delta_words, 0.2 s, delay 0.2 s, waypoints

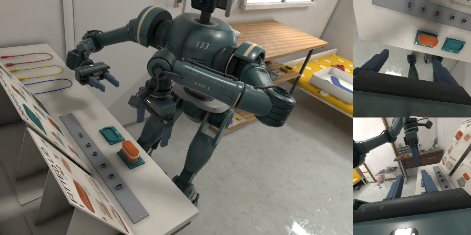R -144 488 802, 73 0 -69, -69 1 -73, 45. L 16 503 616, 0 100 -1, -63 1 78, 110. Base. Camera 1429, 10 58 81, 98 -17 0

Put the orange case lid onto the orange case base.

R right 0 tipaway 0 L right 11 up 9 near 3 tipaway 0 B499500500
